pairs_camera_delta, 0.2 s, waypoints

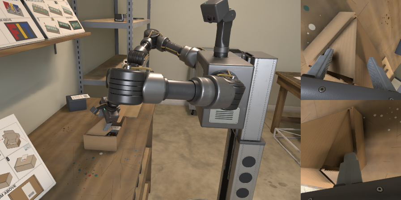R -175 34 1305, -38 92 -2, -4 0 100, 0. L -216 100 1087, -40 61 69, -40 -79 47, 66. Base. Camera 1437, 3 -94 -35

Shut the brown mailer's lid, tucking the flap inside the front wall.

R: position x=+37 y=-20 z=-1 rotation rx=-0.1 ry=+0.0 rz=+0.0 grip=+1 | L: position x=+1 y=+2 z=-2 rotation rx=-5.2 ry=+4.7 rz=+2.3 grip=-1 | base forward=+0 left=+0 turn_left=+0.0
